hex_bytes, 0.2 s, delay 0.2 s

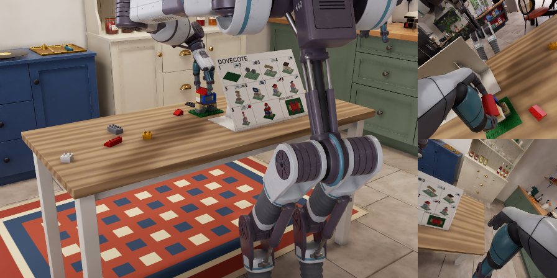R 652 243 1795, 0 100 0, -26 0 97, 119, tips 21 -14 152, 30 130 154, 6 130 155. L -20 484 1894, 1 100 0, -59 0 81, 37, tips 23 -18 153, 22 -96 154, 9 -56 79. Base. Camera 594, 0 35 94, 100 0 0

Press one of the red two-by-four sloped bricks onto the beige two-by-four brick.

8008008008008008000008008008008008008008008008008018037CA800800800AA88008138017FE7EF801800800800800800800
